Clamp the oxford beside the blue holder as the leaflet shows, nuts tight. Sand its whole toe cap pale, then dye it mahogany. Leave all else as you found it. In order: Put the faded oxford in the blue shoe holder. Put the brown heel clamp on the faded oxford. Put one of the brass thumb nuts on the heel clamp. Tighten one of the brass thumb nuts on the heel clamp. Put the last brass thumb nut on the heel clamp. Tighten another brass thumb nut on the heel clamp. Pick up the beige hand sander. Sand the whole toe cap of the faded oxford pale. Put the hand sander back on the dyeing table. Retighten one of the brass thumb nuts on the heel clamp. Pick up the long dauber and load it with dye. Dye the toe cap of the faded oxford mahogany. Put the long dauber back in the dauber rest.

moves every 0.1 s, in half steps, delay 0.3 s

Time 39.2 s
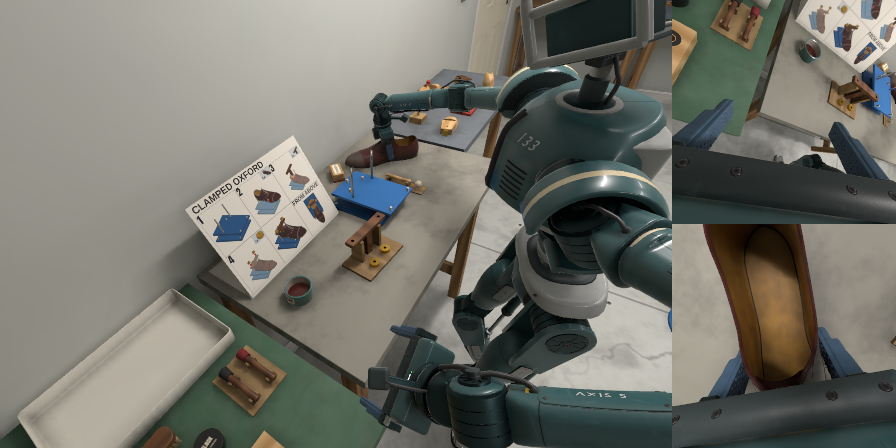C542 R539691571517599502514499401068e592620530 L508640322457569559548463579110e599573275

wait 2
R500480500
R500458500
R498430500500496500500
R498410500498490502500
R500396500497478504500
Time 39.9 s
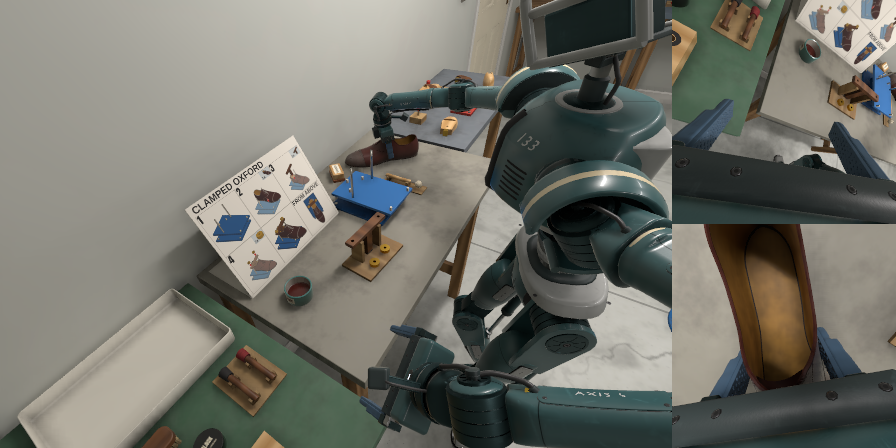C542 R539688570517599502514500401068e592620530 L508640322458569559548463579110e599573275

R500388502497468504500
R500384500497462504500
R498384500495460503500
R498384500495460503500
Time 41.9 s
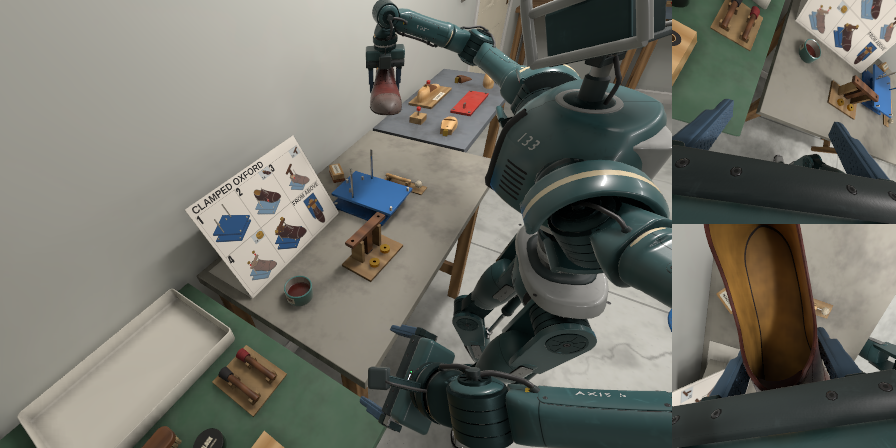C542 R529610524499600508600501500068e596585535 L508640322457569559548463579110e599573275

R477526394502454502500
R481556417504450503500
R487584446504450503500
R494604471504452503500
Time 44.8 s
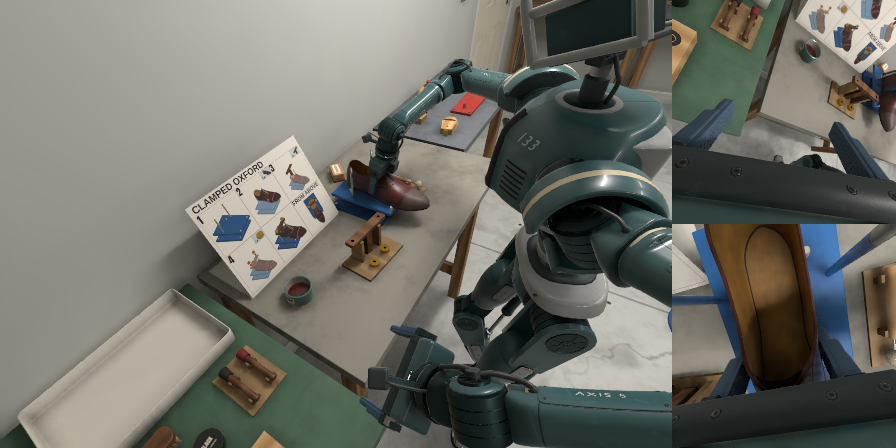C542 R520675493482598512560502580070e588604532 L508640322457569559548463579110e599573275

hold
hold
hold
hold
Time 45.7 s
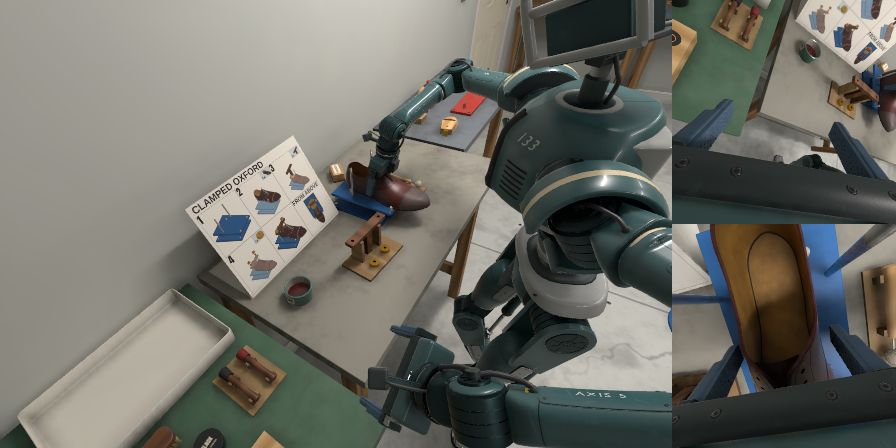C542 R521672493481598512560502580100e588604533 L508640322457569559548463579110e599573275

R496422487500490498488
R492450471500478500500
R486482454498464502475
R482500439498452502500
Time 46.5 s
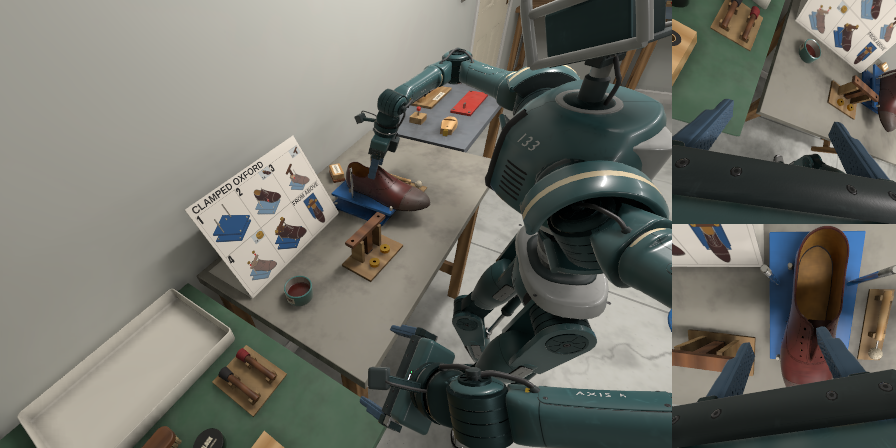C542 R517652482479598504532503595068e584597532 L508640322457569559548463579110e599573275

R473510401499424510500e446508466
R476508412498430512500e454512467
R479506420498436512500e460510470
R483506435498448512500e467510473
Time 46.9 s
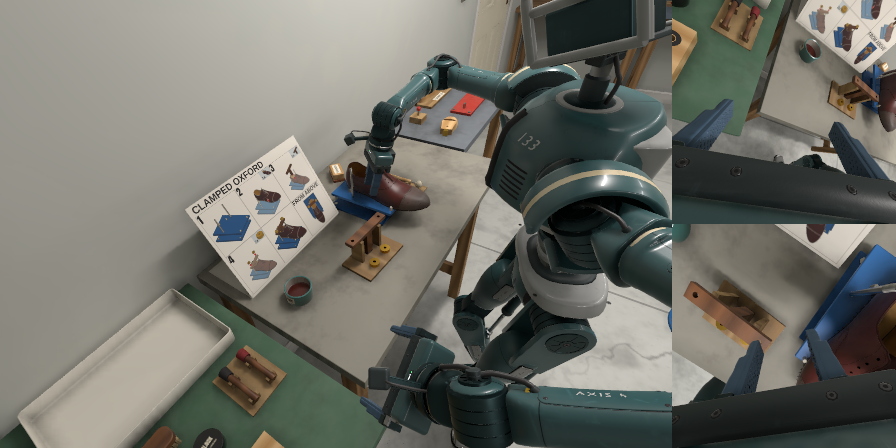C542 R512654461478597490476504597050e572598525 L508640322457569559548463579110e599573275

R485504445499458510500e473508476
R488502456497466508500e478502481
R492504469497474506500e484506484
R495502481499484504500e491506491
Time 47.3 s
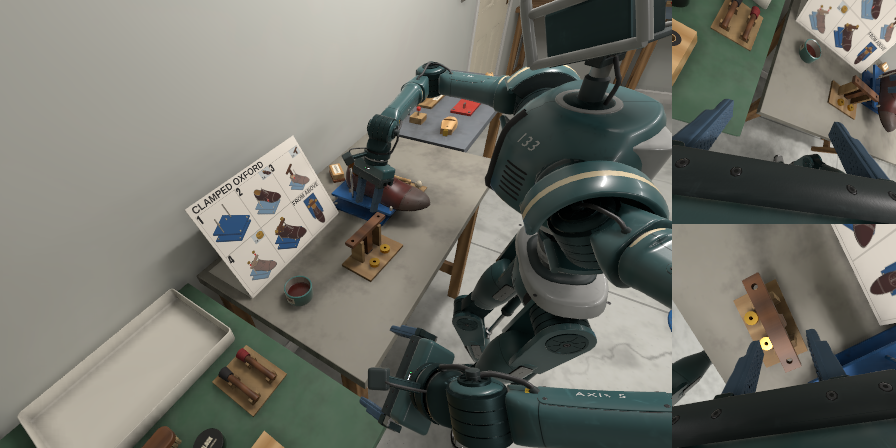C542 R507656444476595479436501577050e563600519 L508640322457569559548463579110e599573275

R497500490500492502500e493498493
Re497502495
hold
R500500500
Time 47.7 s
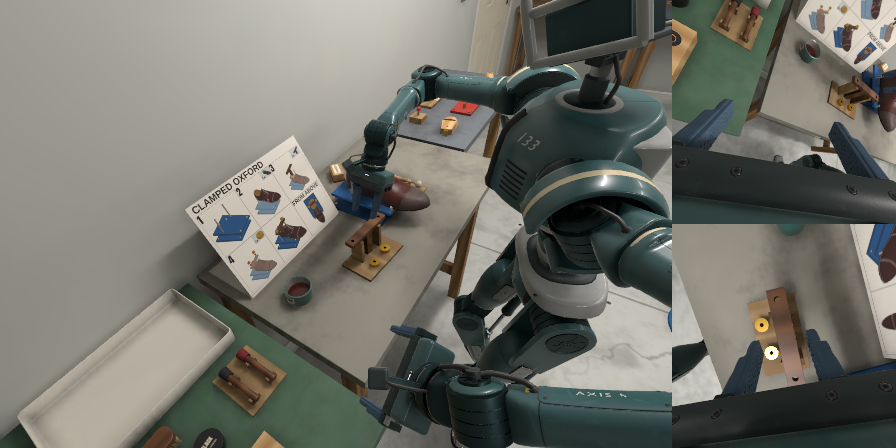C542 R506656438477594474424499565050e560601515 L508640322457569559548463579110e599573275

hold
R500502500
R500518500
R500536502
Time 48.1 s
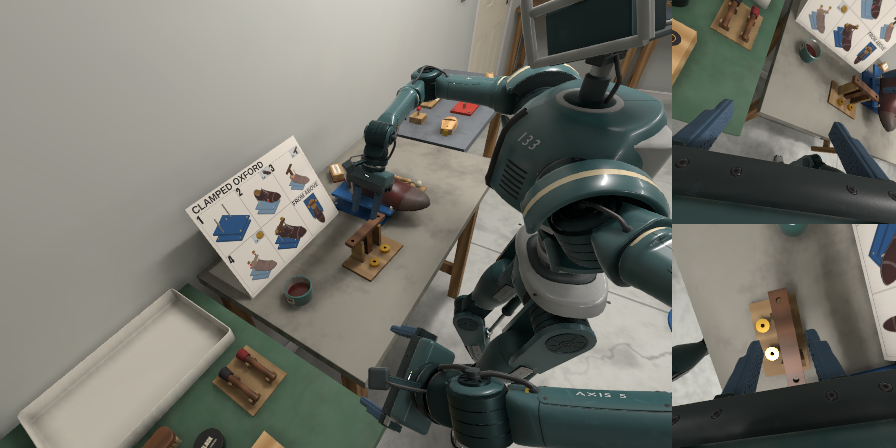C542 R506656438477594474424499565050e559601515 L508640322458569559548463579110e599573275

R500554502
R500564502
R500558500
R500542500
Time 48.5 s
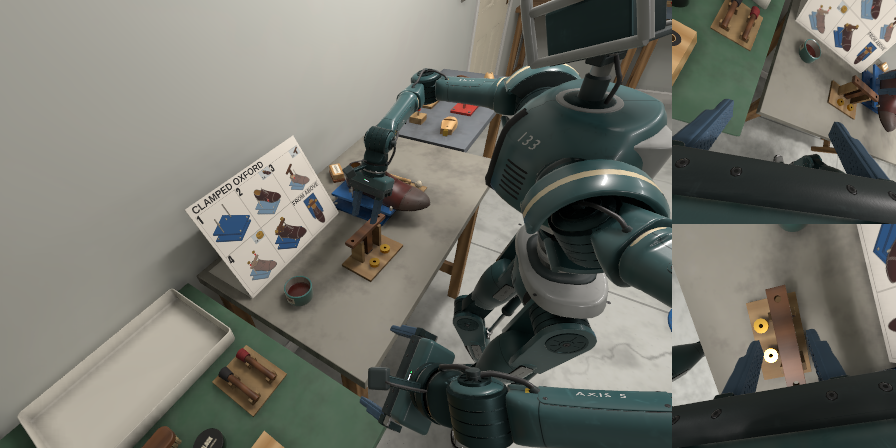C542 R506662438477594474424499565050e559603515 L508640322457569559548463579110e599573275

R500530500
R500522500
R500512500
R500504500
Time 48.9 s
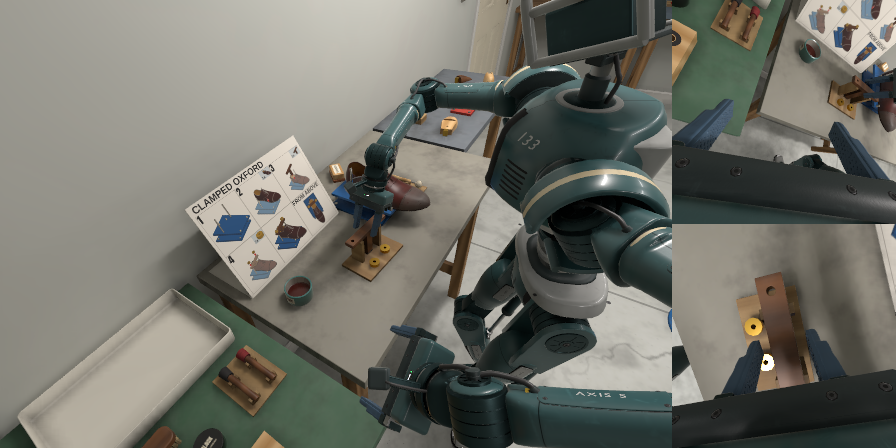C542 R506673438477594474424499565050e560609514 L508640322457569559548463579110e599573275

hold
R500500500500500500460
R500500500500500500460
R500500500500500500460
R500500500500500500460
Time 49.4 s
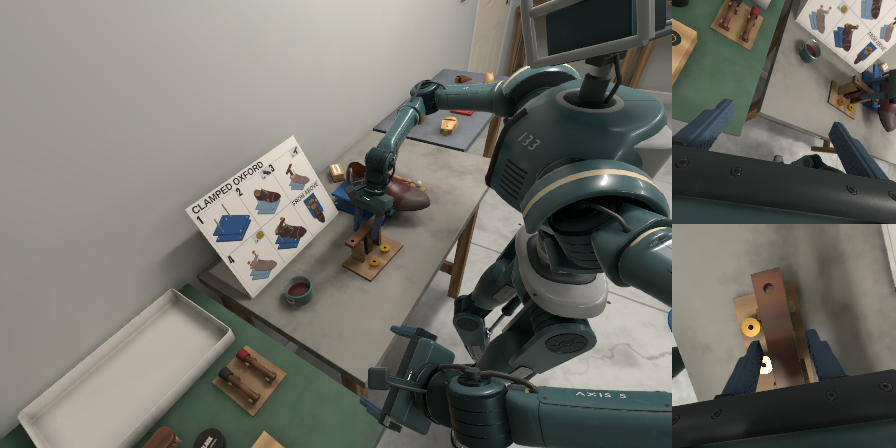C542 R506675438477594474424499565050e560611513 L508640322457569559548463579110e599573275

hold
hold
hold
hold
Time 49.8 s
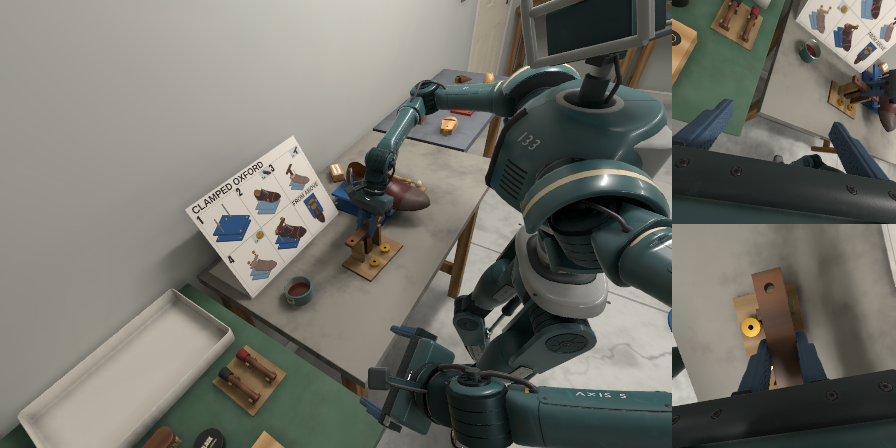C542 R506675438477594474424499565028e560611513 L508640322457569559548463579110e599573275

R500480500
R500458500
R500436500e495460505
R500422500e495454505
R500412500
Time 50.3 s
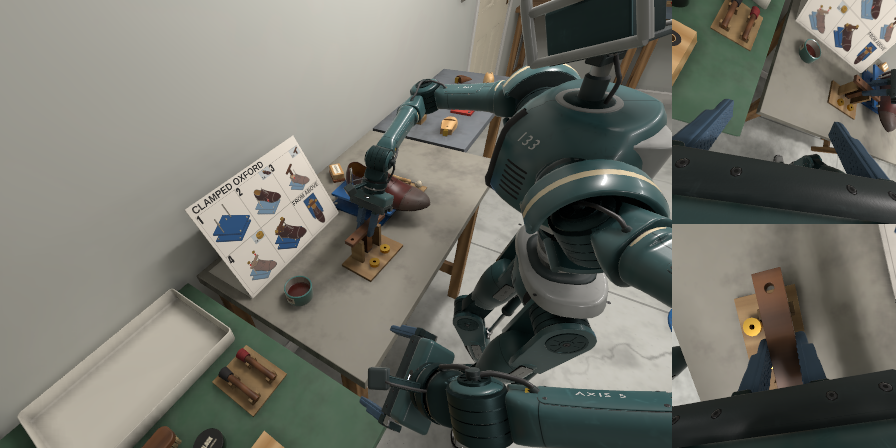C542 R506671438477594474424499565027e560609514 L508640322457569559548463579110e599573275

R501412506
R504422531
R506434559500498500500
R508452586500496500500
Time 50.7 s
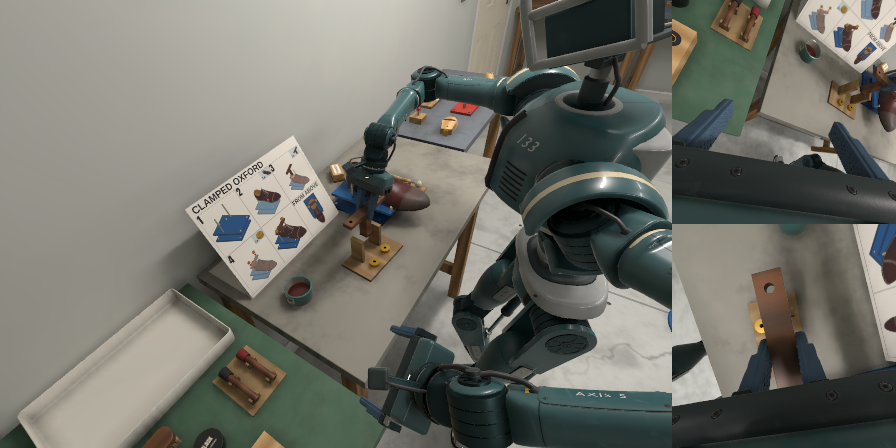C542 R506655438477594474424499565027e559601515 L508640322457569559548463579110e599574275

R508466602500496500500
R509472610500496500500
R509474610500496498500
R509474610502496498500e564488531
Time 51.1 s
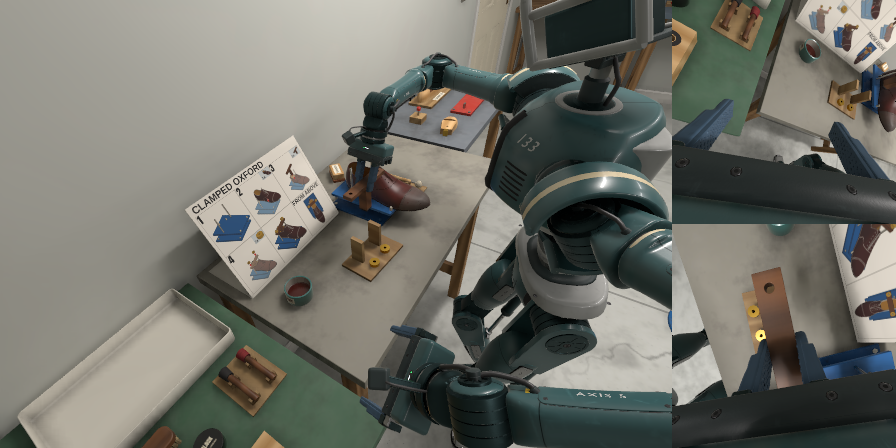C542 R507642453477594473423499563027e567596522 L508640322458569559548463579110e599574275

R509474610502496500500
R509474608500496500500
R510480604500496500500
R508506586
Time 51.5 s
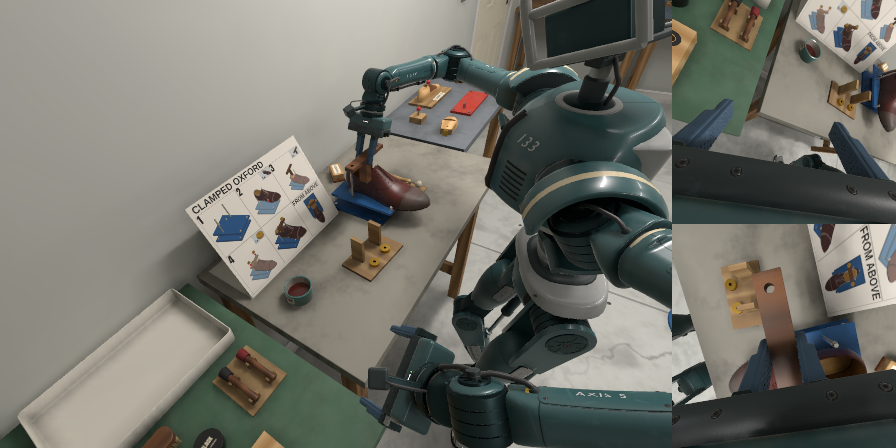C542 R509636480478594473420499561027e586594532 L508640322457569559548463579110e599574275

R506538559502498500500
R502560529
R499566508
R500552500
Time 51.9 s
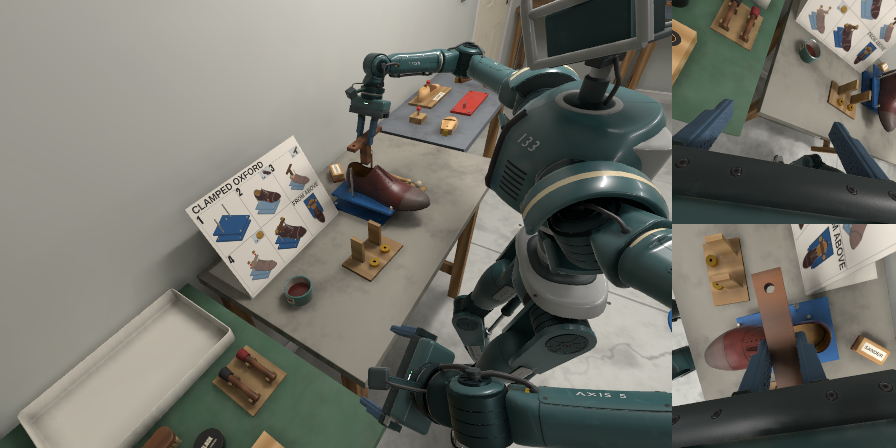C542 R511636497479594472419499559027e593594535 L508640322457569559548463579110e599574275

R500532498
R500514500
hold
hold
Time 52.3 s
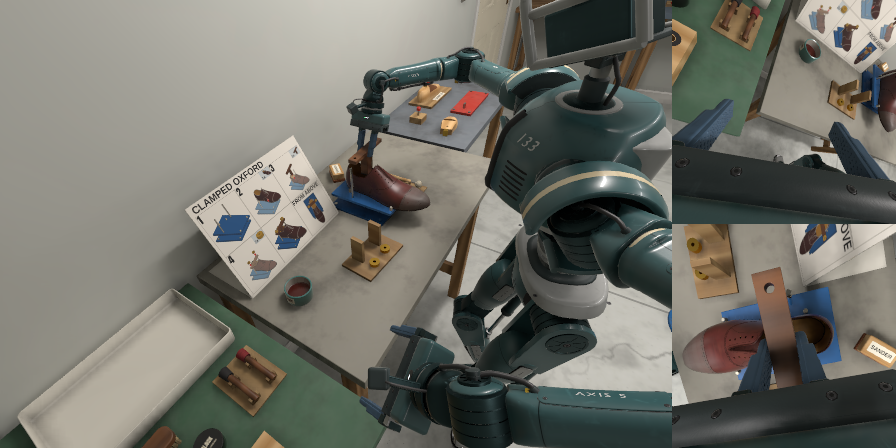C542 R511648500479594473419499559027e595598535 L508640322457569559548463579110e599574275

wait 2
R491506505498500500500
R484516510
R484520512498500500500
R487518508
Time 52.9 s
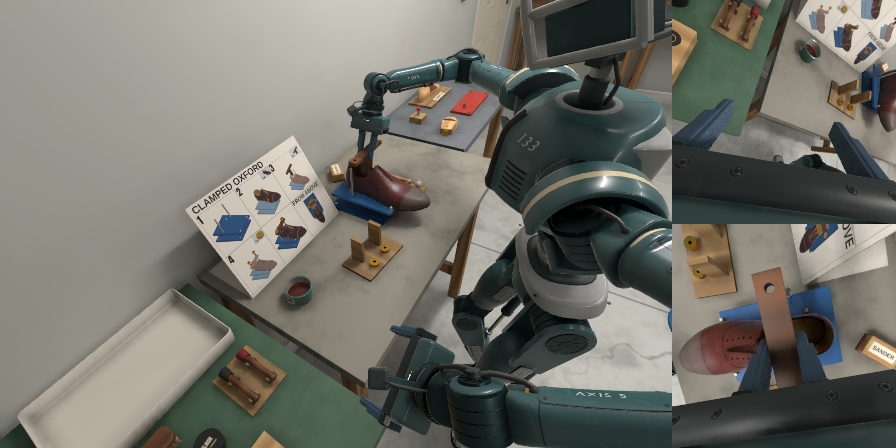C542 R511649500479594473419499559027e594599535 L508640322457569559548463579110e599574275

R493514505
R498512502
R500512500e500498500
R500514500e500498500
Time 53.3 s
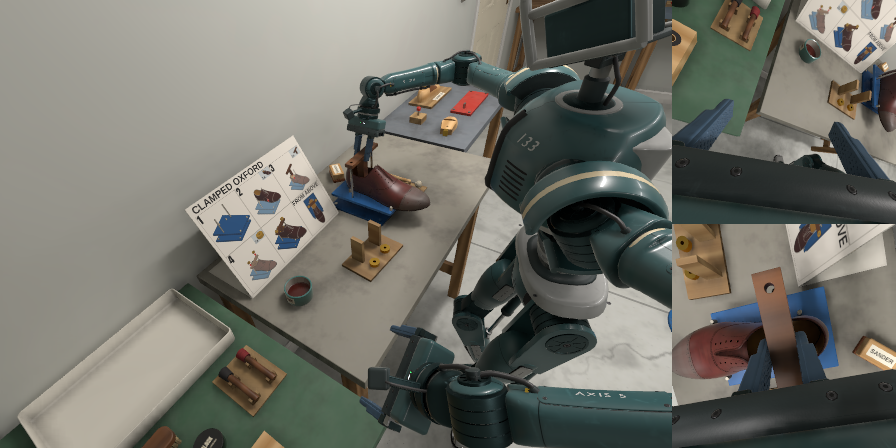C542 R508652502479594472419500559027e592600534 L508640322457569559548463579110e599574275

R500516500e500500500
R500518500
R500518500
R502520500
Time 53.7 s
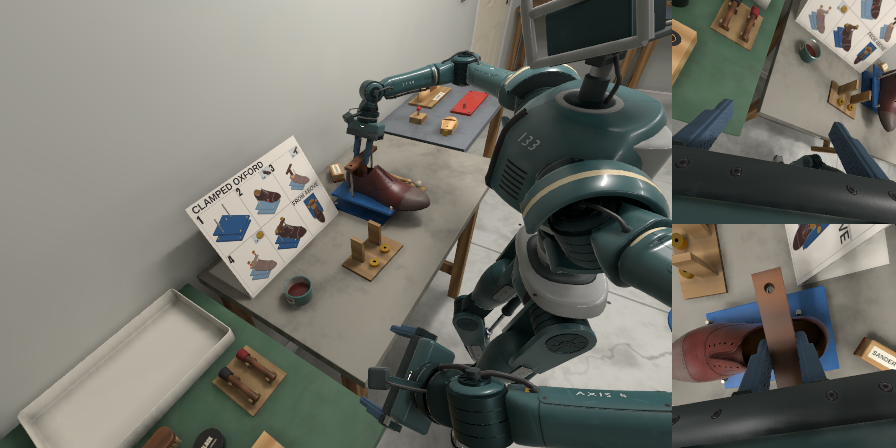C542 R508655502479594472419500559027e592600534 L508640322457569559548463579110e599573275

R500516500
R500512500
R500506500
hold
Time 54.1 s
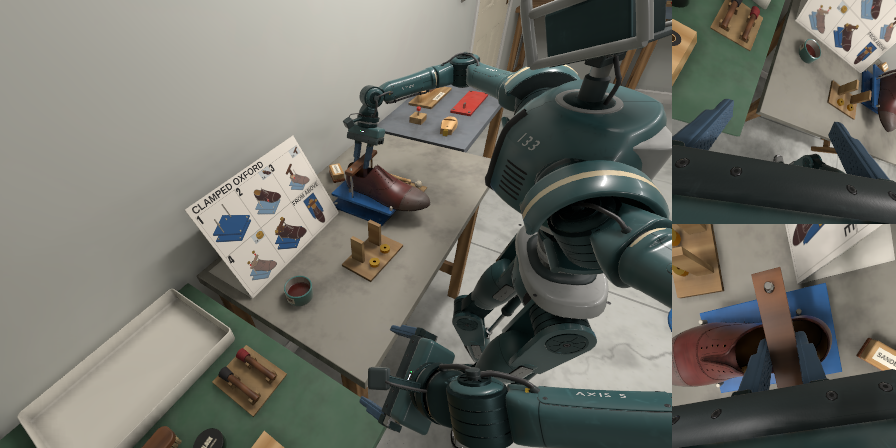C542 R508660502479594472419500559027e592601534 L508640322457569559548463579110e599573275

hold
R500500500498500500518
hold
hold
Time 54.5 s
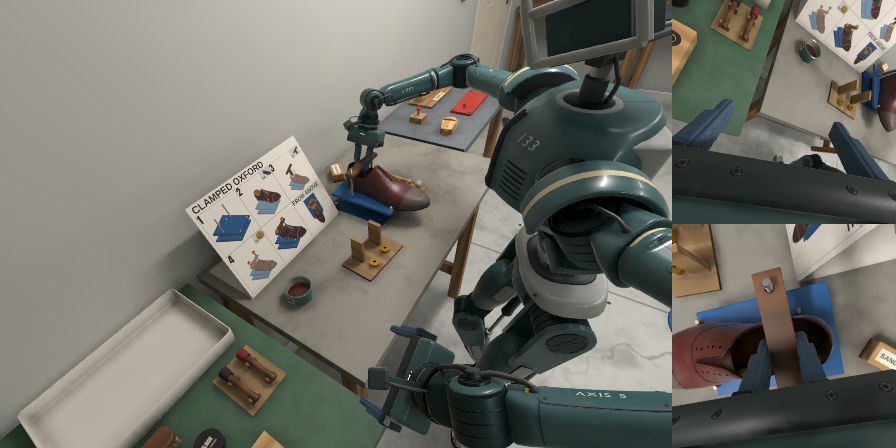C542 R508661502479594472419500559027e592602534 L508640322457569559548463579110e599573275

hold
hold
hold
R500480500
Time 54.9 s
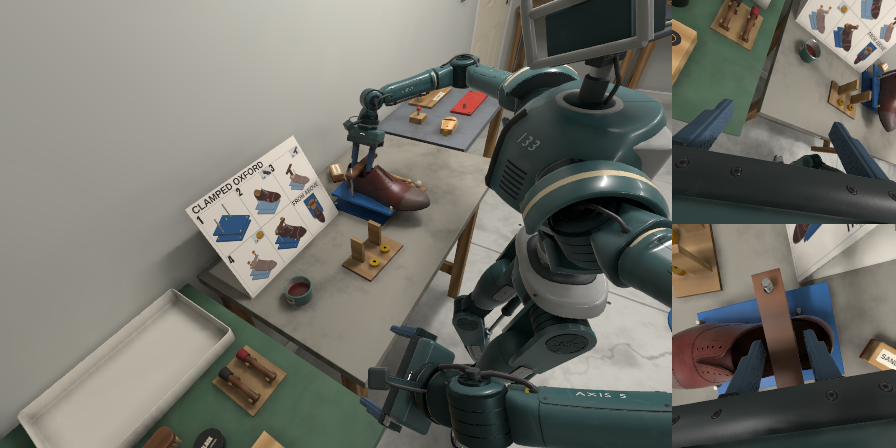C542 R508661502479593471419500559045e592602534 L508640322457569559548463579110e599573275

R500458498
R501438490502498500500
R501430476506492501497
R502444444510482501500
R505468410514472500500
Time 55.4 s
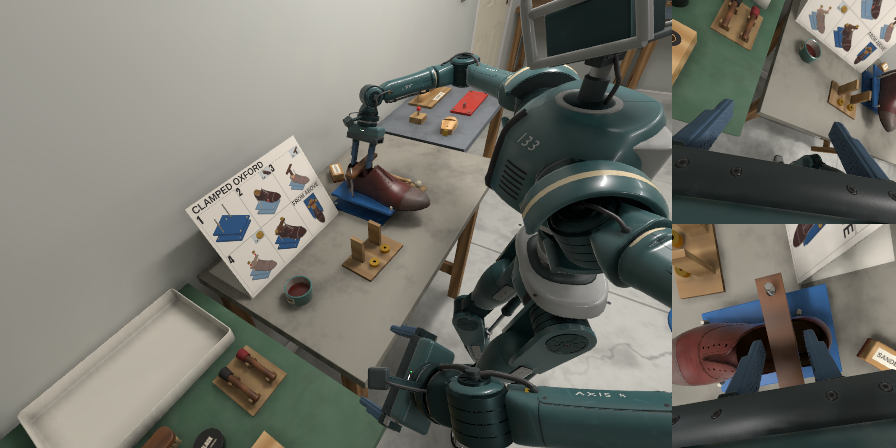C542 R508657502479593471419500559045e592600534 L508640322457569559548463579110e599573275

R505484392516466500500
R506492388516464500500e435486475
R505496390516464500500e430482466
R505498390516462500500
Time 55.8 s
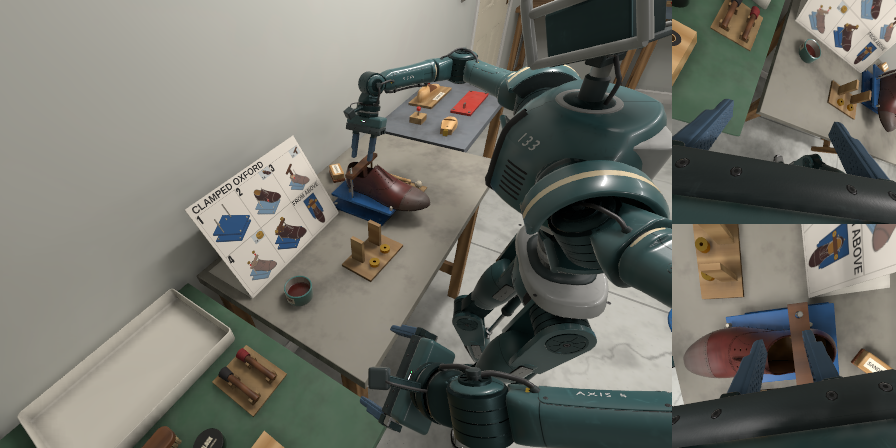C542 R508645490482595475412496548042e587597533 L508640322457569559548463579110e599573275

R505508390514462498500
R505520392514462498500
R504538398514462498500
R505554406513462496500
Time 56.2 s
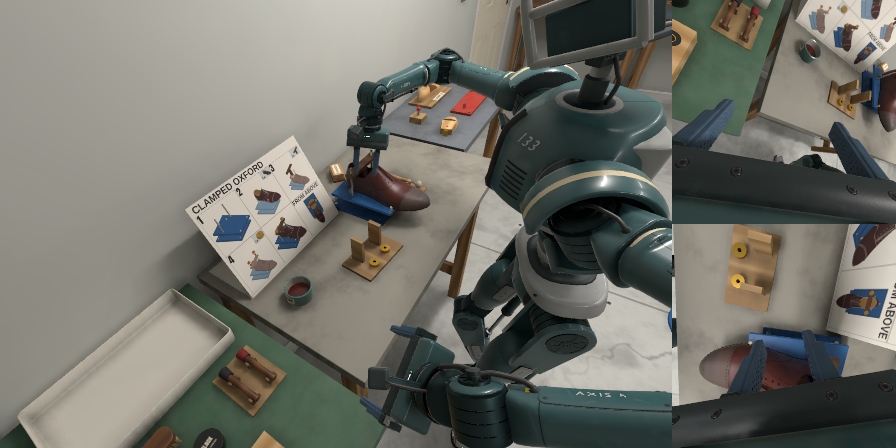C542 R509644466487598483403491521042e572594525 L508640322457569559548463579110e599573275

R506566414513462494500
R505572420511464495500
R504566430509468495500
R502558442508472497500
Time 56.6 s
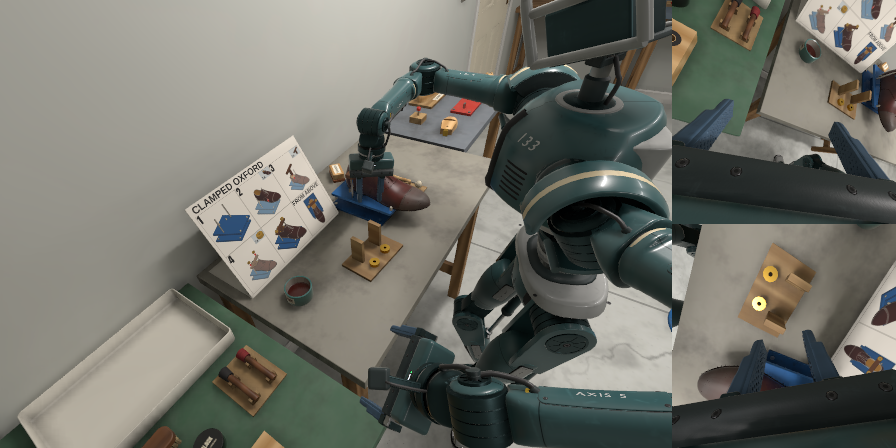C542 R511652443494599491401493491042e555596511 L508640322457569558548463579110e599573275

R502540460506482499500
R501522476504490499500
R501508490
R500502498500498500500
